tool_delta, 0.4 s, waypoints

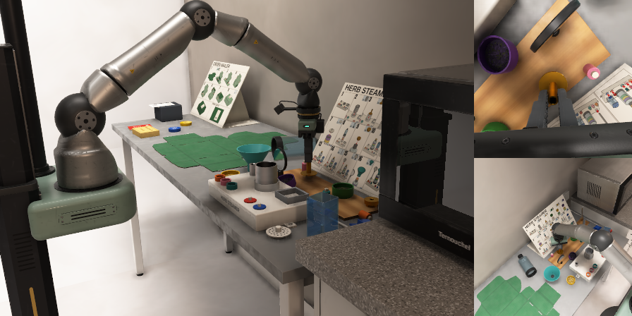R 194 416 1414, 0 100 0, 24 0 97, 13. Base. Camera 491, -1 28 96, 100 4 0

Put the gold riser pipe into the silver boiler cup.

R519459435500500500487
